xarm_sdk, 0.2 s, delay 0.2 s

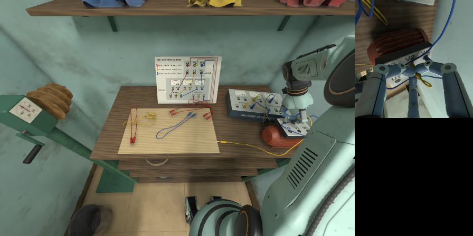R 373 -352 1071, -32 -44 -84, -50 -67 54, 5, tips 0 -6 129, 12 5 133, -13 5 133. Base. Camera 47 209 1521, 60 -1 -80, -1 -100 0
arm.set_servo_cartesian([372.9, -352.1, 1071.1, 147.0, -0.4, -36.3])
arm.set_gripper_position(32)
arm.move_thumb(0.0, -5.5, 129.0)
arm.move_index(11.8, 5.0, 133.4)
arm.move_middle(-12.6, 5.4, 133.2)
base.move(0.0, 0.0, 0.0)

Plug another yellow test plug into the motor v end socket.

arm.set_servo_cartesian([372.8, -352.0, 1069.1, 147.1, -0.4, -36.3])
arm.set_gripper_position(111)
arm.move_thumb(0.0, -14.5, 129.9)
arm.move_index(18.0, 9.2, 133.7)
arm.move_middle(-18.7, 9.6, 133.3)
base.move(0.1, -0.1, 0.0)
